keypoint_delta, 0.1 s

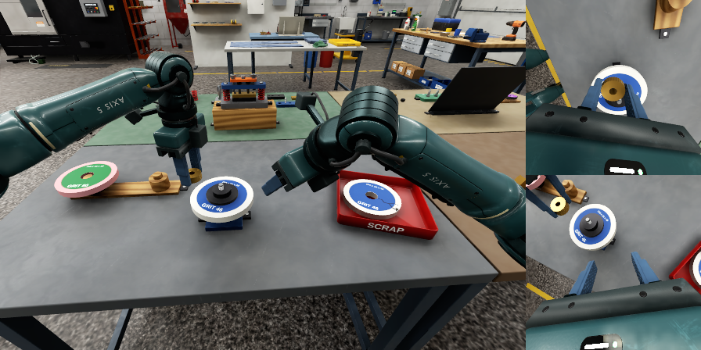R 38 274 358, -39 78 48, 77 0 63, 62. L -157 305 424, 0 100 -1, 25 1 97, 39. Base. Head -4 36. Camera 1314, 0 59 81, 100 0 0

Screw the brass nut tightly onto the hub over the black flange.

R527496485498500500498501500 L541501509483500462521500538 B500500500 E499500
